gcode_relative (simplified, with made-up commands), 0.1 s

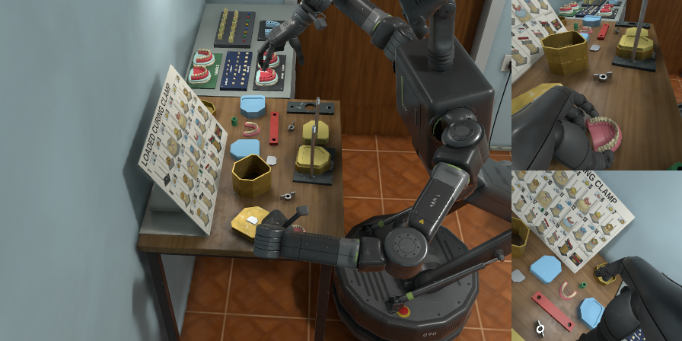R 431 -217 251, 0 0 -100, 100 0 0, 96, tips 15 -10 123, 24 102 126, 6 104 126, -10 40 66, -21 39 60. L 483 225 18, -54 -17 -82, -30 95 0, 33, tips 15 -14 124, 15 -80 125, 6 -44 67, -9 -40 60, -21 -40 54. Base. Camera 698 1188 1219, -9 -71 -70, -99 15 -3

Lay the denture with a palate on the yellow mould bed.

T2 G91 G1 X0.1 Y0.0 Z1.9 A0.0 B0.0 C0.0 S18.1
T2 M100 (middle) 0.0 0.0 -1.8
T2 M100 (ring) 0.1 -0.8 -2.3
T2 M100 (little) -0.4 -1.0 -1.1
